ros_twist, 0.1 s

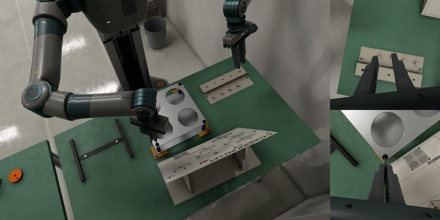R 665 -105 185, 1 -1 -100, 73 68 0, 4. L 529 389 201, 32 10 -94, 31 -95 0, 29. Base. Camera 1015 -159 1013, -46 15 -87, 44 90 -7

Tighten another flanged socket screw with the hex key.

right_twist: {linear: {x: 0.009, y: 0.148, z: 0.027}, angular: {x: 0.00, y: 0.01, z: 0.83}}
right_gripper: {position: 0.000}
left_twist: {linear: {x: 0.000, y: 0.000, z: 0.000}, angular: {x: 0.00, y: 0.00, z: 0.00}}
left_gripper: {position: 0.029}
cmd_vel: {linear: {x: 0.000, y: 0.000}, angular: {z: 0.00}}
